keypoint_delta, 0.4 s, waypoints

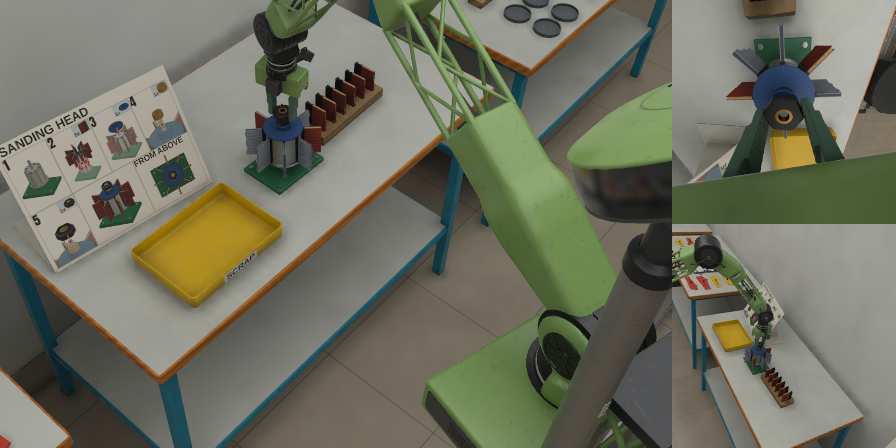R -85 1339 1490, 0 100 0, 88 0 -47, 42. Base. Camera 1506, 2 76 66, 100 -3 0

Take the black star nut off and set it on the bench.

R500496500506500463495501538 B500500500
